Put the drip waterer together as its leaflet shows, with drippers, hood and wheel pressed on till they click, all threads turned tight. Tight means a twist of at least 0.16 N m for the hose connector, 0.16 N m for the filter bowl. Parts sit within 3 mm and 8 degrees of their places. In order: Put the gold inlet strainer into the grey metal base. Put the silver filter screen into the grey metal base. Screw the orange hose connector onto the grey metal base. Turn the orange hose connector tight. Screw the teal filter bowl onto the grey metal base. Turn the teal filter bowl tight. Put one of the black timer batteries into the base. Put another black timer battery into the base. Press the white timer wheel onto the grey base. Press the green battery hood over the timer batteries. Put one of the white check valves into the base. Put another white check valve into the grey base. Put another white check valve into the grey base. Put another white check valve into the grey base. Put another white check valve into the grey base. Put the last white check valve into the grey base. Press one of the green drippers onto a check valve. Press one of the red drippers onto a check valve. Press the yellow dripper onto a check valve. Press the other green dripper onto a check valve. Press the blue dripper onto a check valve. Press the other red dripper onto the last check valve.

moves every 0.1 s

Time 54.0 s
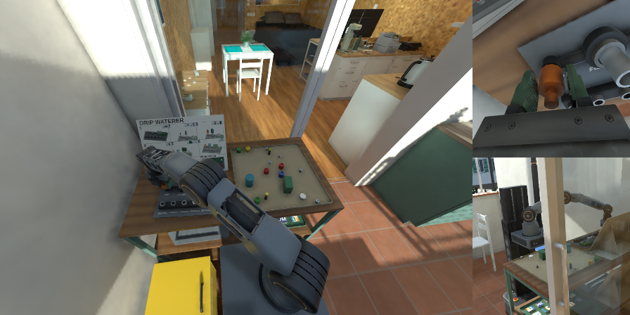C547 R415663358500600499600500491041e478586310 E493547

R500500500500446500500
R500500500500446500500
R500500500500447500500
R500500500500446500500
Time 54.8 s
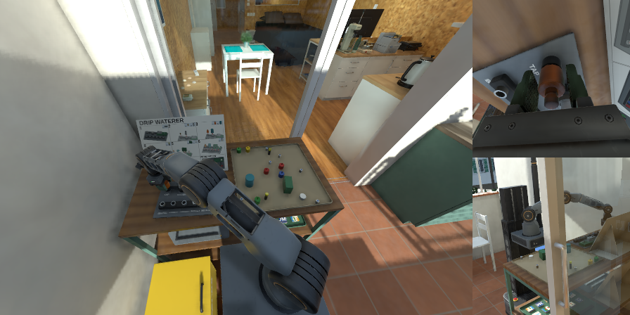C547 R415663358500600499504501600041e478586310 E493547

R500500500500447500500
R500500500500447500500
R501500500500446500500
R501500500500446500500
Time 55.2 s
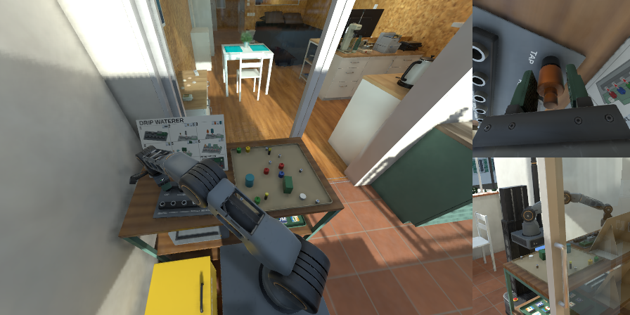C547 R415663358500600499438501579041e478586310 E493547

R500500500500446500500
R500500500500447501500
R500500500500451501500
R500499500501457500500
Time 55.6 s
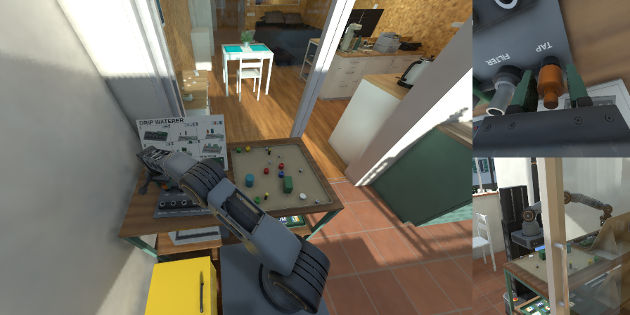C547 R415663358500600499400500502041e479586310 E493547

R500499500501469500500
R500500500500485500500
hold
hold
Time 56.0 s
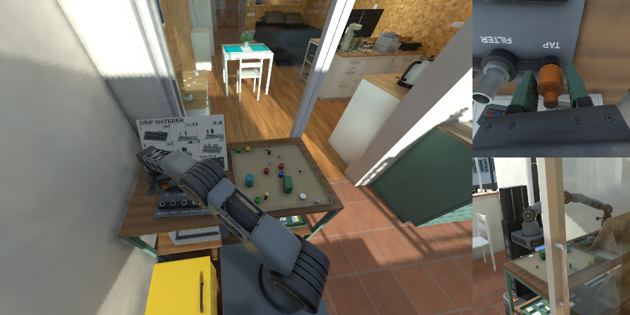C547 R415663358500600500404500474041e478586310 E493547

hold
R500499500500500500460
hold
R500500500
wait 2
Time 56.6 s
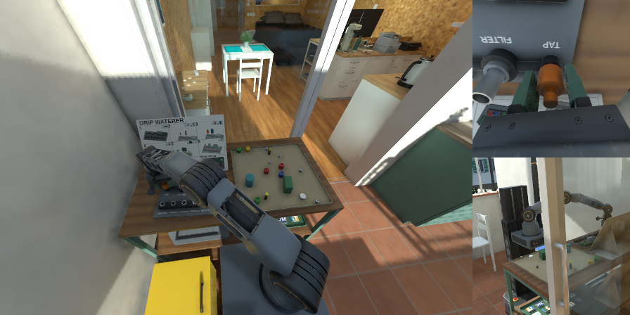C547 R415663358500600499404500474035e478586310 E493547

hold
hold
hold
R499500500500509500500
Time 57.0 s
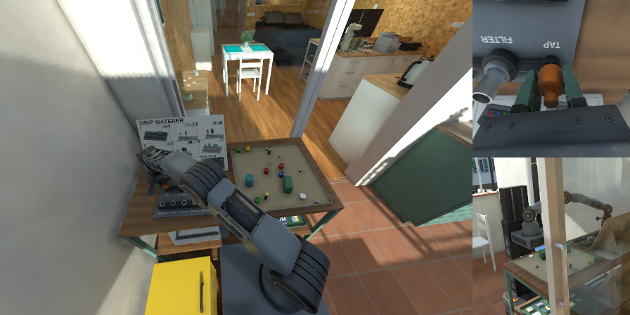C547 R415663358500600499403500475033e478586310 E493547

R499500500500524500500
R499500500500537500500
R499500500500547500500
R499500500500552500500
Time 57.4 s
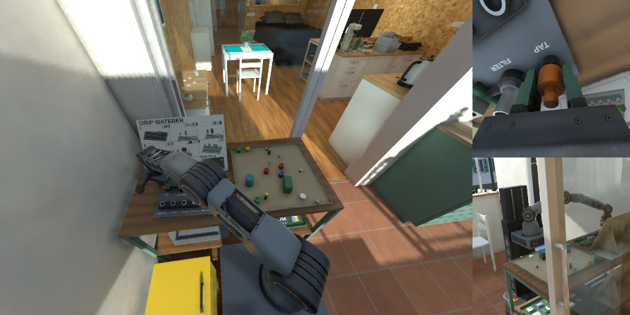C547 R415663358500600499406501534033e478586310 E493547

R499500500500554500500
R499500500500554500500
R499500500500554500500
R499500500500554500500
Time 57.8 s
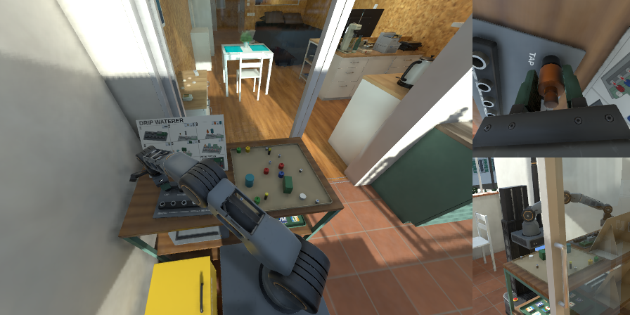C547 R415663358500600499459501591033e478586310 E493547

R499500500500555500500
R499500500500555500500
R499500500500554500500
R499500500500554500500
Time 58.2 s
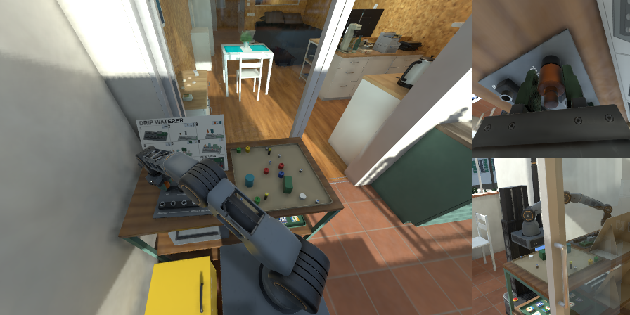C547 R415663358500600500528500596033e478586310 E493547

R499500500500555500500
R499500500500555500500
R499500500500555500500
R499500500500554500500
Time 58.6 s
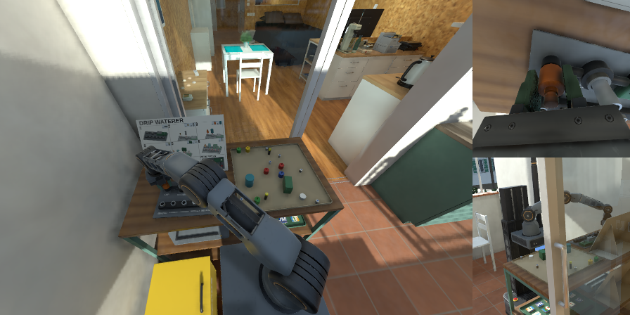C547 R415663358501600499593500537033e478586310 E493547

R499500500500555500500
R499500500500554500500
R499500500500554500500
R499500500500554500500
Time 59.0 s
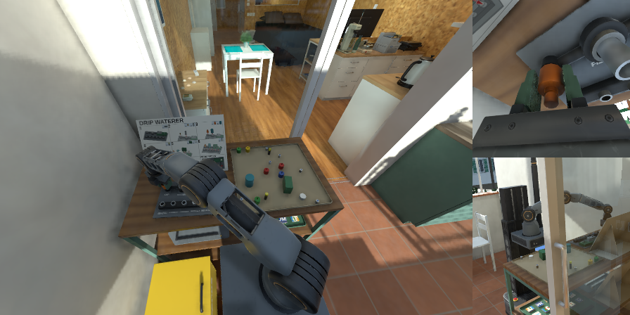C547 R415664358500600499591499458033e478586310 E493547

R499500500500554500500
R499500500500554500500
R500500500500554500500
R500500500500554500500
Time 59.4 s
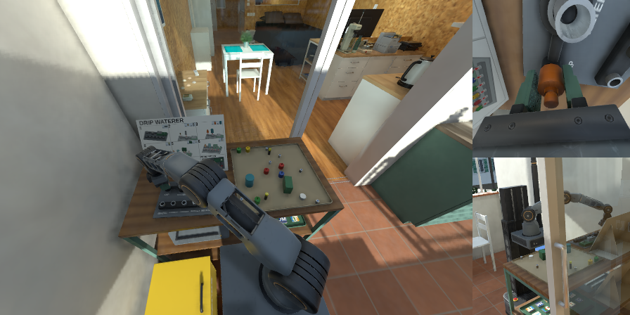C547 R415664358500600499532499405033e478586310 E493547

R500500500500554500500
R500500500500550500500
R500500500500544500500
R500500500500530500500
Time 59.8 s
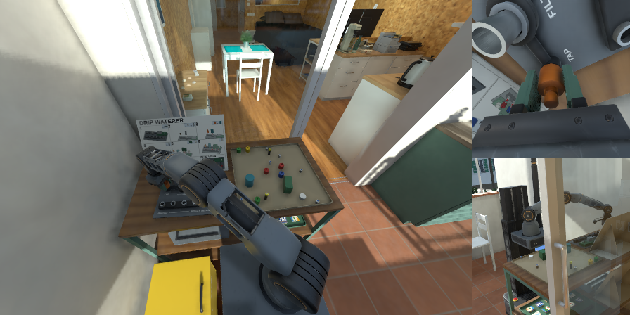C547 R415664358500600499469500405033e478586310 E493547

R500500500500514500500
hold
hold
R500500500500500500510
R500500500500500500508
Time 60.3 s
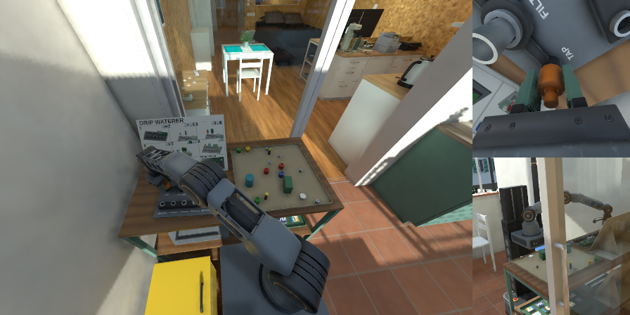C547 R415664358500600499457500410033e478586310 E493547

hold
hold
R500500500500498500500
R500500500500485500500
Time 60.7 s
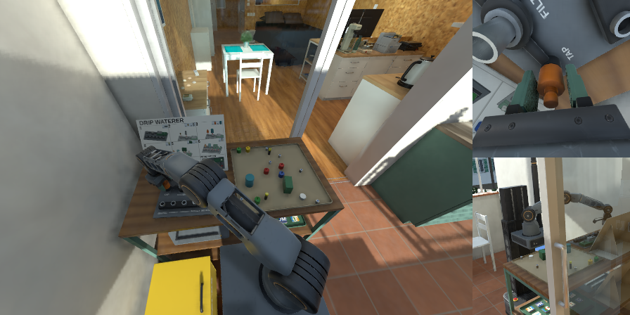C547 R415664358500600499458500409041e478586310 E493547

R500500500500469500500
R500500500500457500500
R500500500500450500500
R500500500500447500500
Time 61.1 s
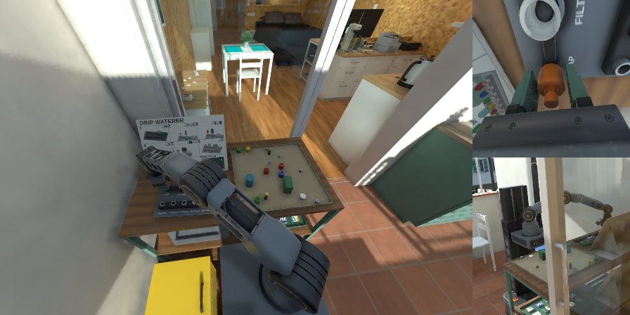C547 R415664358500600500517500401041e478586310 E493547

R500500500500446500500
R500499500500446500500
R500499500500447500500
R500500500500447500500
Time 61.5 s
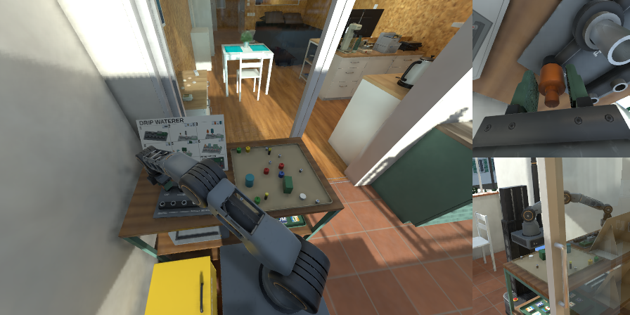C547 R415664358500600500588500452041e478586310 E493547

R500500500500446500500
R501500500500446500500
R501500500500446500500
R500500500500446500500
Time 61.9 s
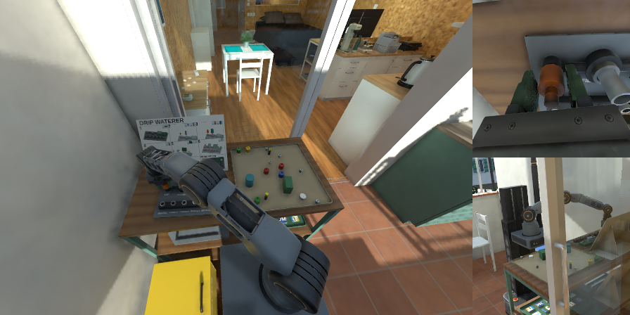C547 R415664358500600500595500531041e478586310 E493547

R500500500500446500500
R500500500500447500500
R500499500500447500500
R500500500500447500500
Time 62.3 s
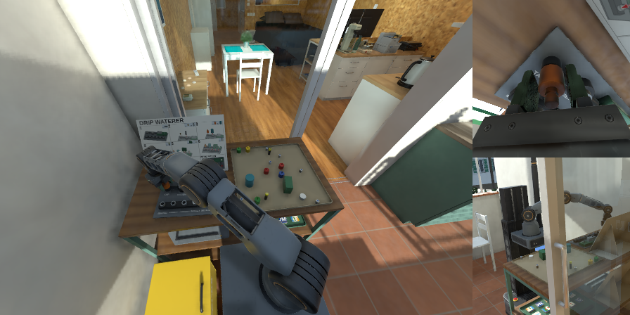C547 R415664358500600499543501590041e478586310 E493547

R500500500500446500500
R500500500500447500500
R500500500500446500500
R500500500501446500500
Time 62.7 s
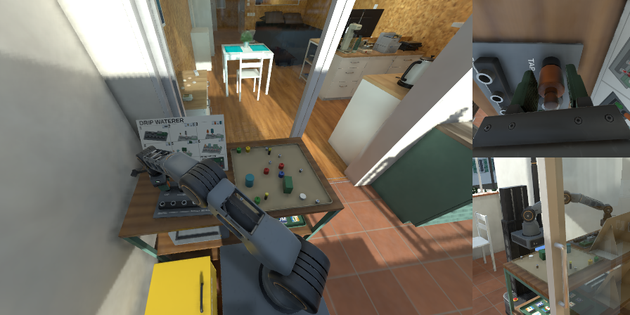C547 R415664358500600499465501594041e478586310 E493547

R500500500501447500500
R500499500500447500500
R500500500500447500500
R501500500500446500500
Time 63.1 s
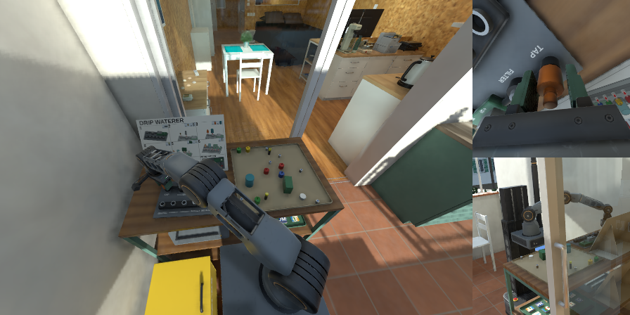C547 R415664358500600499408500540041e478586310 E493547

R501500500500448500500
R500499500500453500500
R500500500500462500500
R500500500500478500500
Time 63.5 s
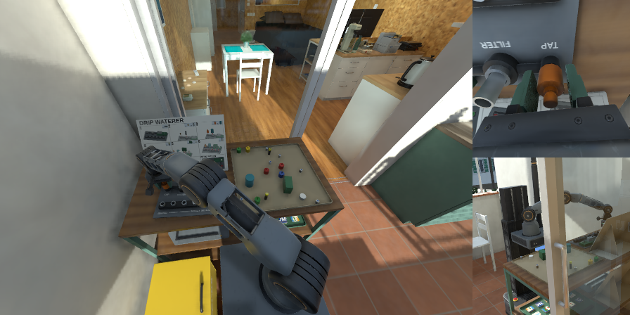C547 R415664358500600499403500477041e478586310 E493547

R500500500500492500500
hold
hold
R500500500500501500460
hold
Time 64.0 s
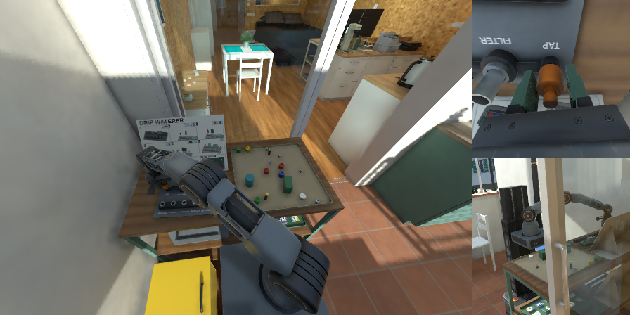C547 R415664358500600499403500475041e478586310 E493547

hold
hold
hold
hold
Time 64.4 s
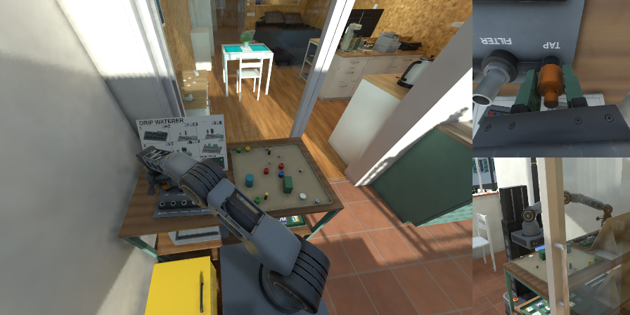C547 R415664358501600499403500475033e478586310 E493547

R499500500500502501500
R499500500500515501500
R499500500500531500500
R499500500500543500500
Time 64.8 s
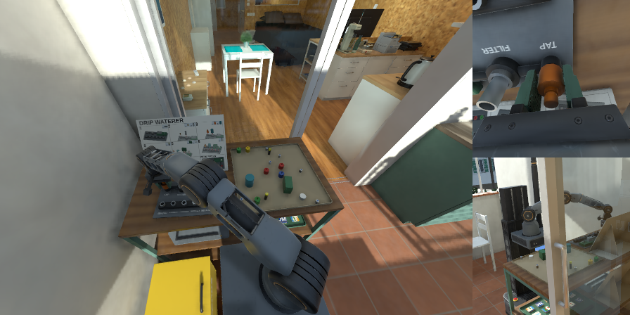C547 R415664358500600499400500491033e478586310 E493547

R499500500500550500500
R499500500500553500500
R499500500500555500500
R499500500500555500500
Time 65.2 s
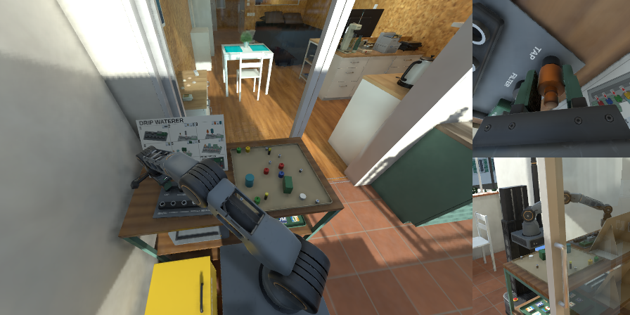C547 R415664358500600499427501568033e478586310 E493547

R499500500500554500500
R499500500500553500500
R499500500500554500500
R499500500500555500500
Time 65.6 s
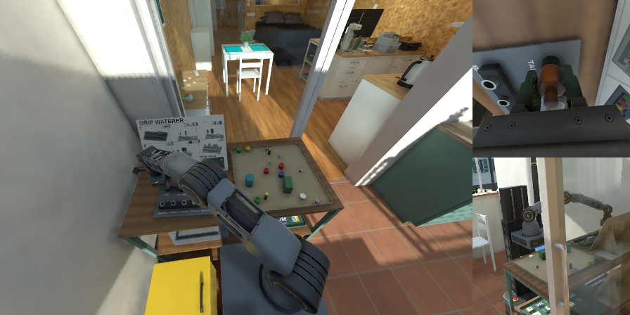C547 R415664358500600499499501600033e478586310 E493547

R499500500500555500500
R499500500500554500500
R499500500500555500500
R499500500500554500500
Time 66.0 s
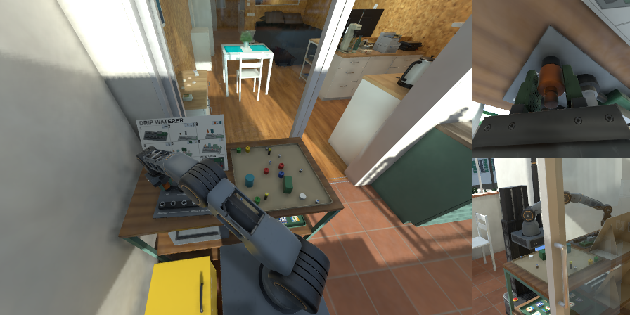C547 R415664358500600500572500569033e478586310 E493547

R499500500500553500500
R499500500500554500500
R499500500500555500500
R499500500500554500500
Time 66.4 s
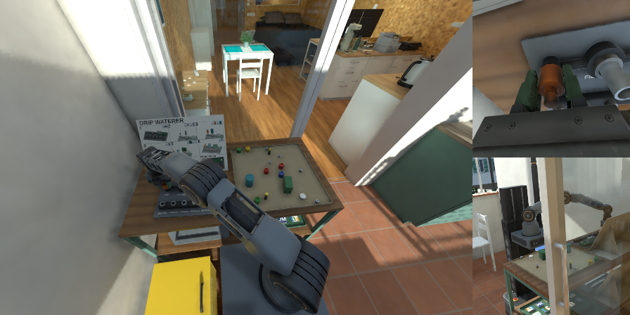C547 R415664358500600500600500496033e478586310 E493547

R499500500500554500500
R499500500500554500500
R499500500500554500500
R499500500500554500500
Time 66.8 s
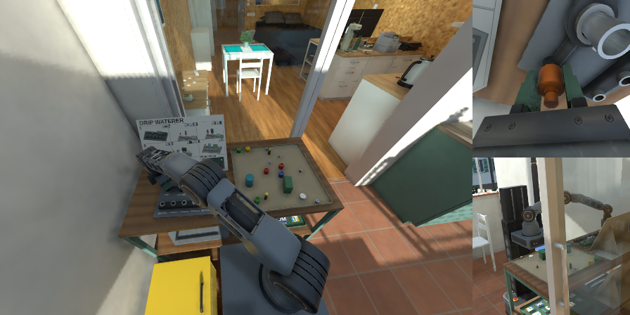C547 R415664358500600499573499432033e478586310 E493547

R500500500500553500500
R500500500500553500500
R500500500500553500500
R500500500500547500500
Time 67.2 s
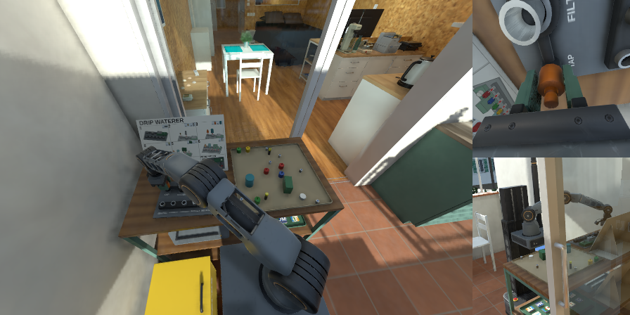C547 R415664358500600500502500400033e478586310 E493547

R500500500500539500500
R499500500500522500500
R499500500500508500500
hold
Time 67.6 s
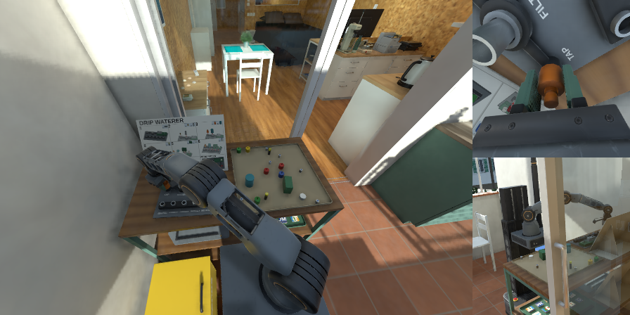C547 R415664359501600500457500410033e478586310 E493547

hold
R500500500500499501510
R500500500500499501508
hold
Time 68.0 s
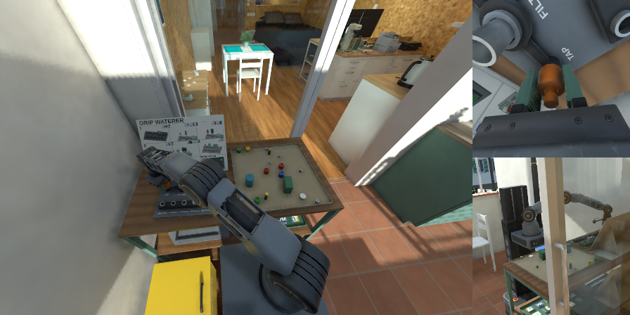C547 R415664358500600500457500410033e478586310 E493547

hold
hold
hold
R500500500500498500500
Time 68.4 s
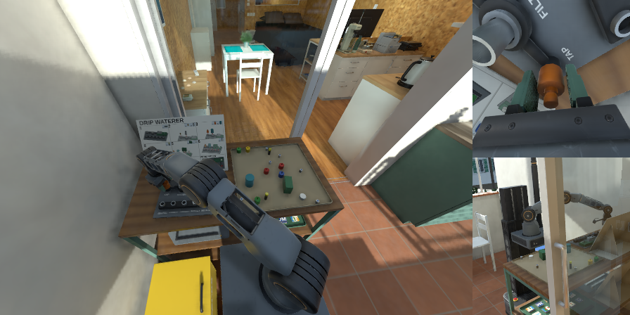C547 R415664358500600500457500410041e479586310 E493547

R500500500500485500500
R500500500500469500500
R500499500500456500500
R500499500500450500500
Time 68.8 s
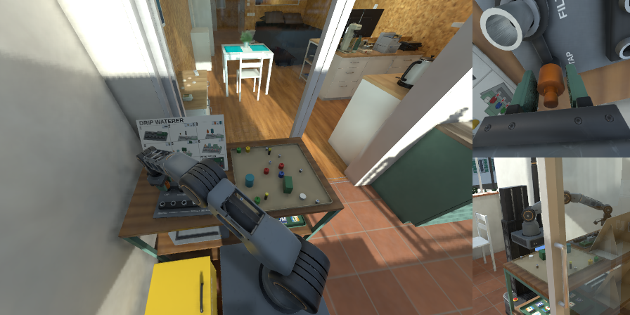C547 R415664358500600500487499401041e478586310 E493547

R500500500500447500500
R500500500500446500500
R500500500500447500500
R500500500500446500500
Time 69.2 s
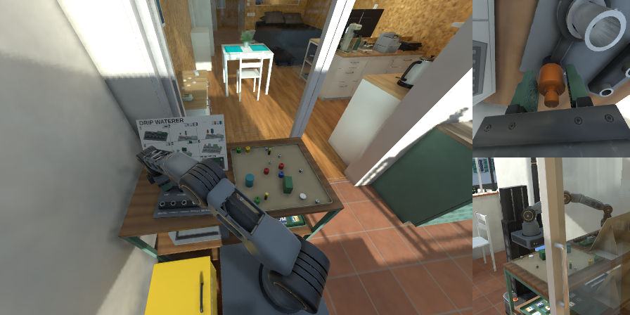C547 R415664358500600499569499428041e478586310 E493547

R500500500501446500500
R500500500501446500500
R500500500500447500500
R500500500500447500500
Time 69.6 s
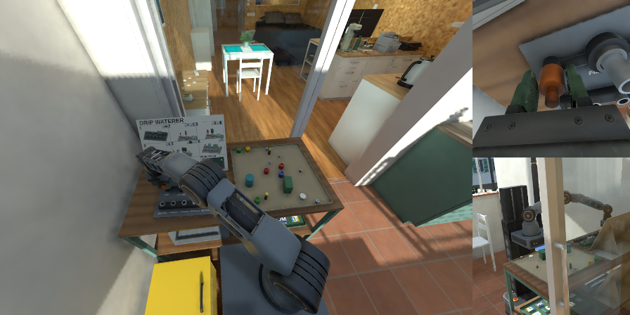C547 R415664358500600500600500491041e478586310 E493547

R501500500500447500500
R501499500500446500500
R500500500500446500500
R500500500500446500500
